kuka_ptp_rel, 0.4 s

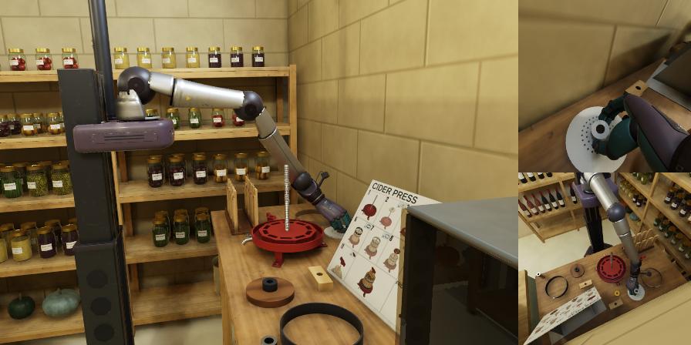R joints -3 102 13 43 75 -32 -21, 747 31 24, 37 21 -90, 49 -87 0, 32, tips 15 18 125, 24 67 126, 6 63 126, -10 40 66, -22 39 60. Torso joints 963. Base. Camera 199 -1204 515, 19 96 -20, 98 -20 -3

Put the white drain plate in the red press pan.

PTP_REL {A1 0.13, A2 -1.40, A3 -0.14, A4 1.78, A5 -0.36, A6 -0.17, A7 0.68}
GRIP(14.4)
SET_thumb({thumb_x 1.1, thumb_y 15.1, thumb_z -2.9})
SET_index({index_x -1.0, index_y -6.2, index_z -1.1})
SET_middle({middle_x -0.7, middle_y -4.8, middle_z -2.6})
SET_ring({ring_x 0.0, ring_y 0.0, ring_z -2.5})
SET_little({little_x 0.3, little_y 0.0, little_z -2.8})
